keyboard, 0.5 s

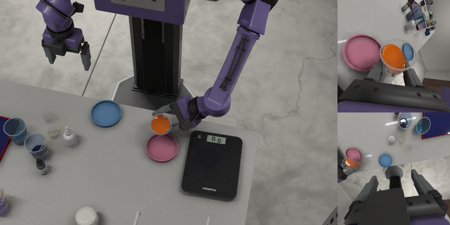R -275 1059 856, 0 100 0, -97 0 23, 94. L -18 1289 798, -80 60 4, -42 -61 67, 53. Camera 1359, 0 84 54, 100 -1 0

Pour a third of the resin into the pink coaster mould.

L> r4 w2 i15 j2 x2
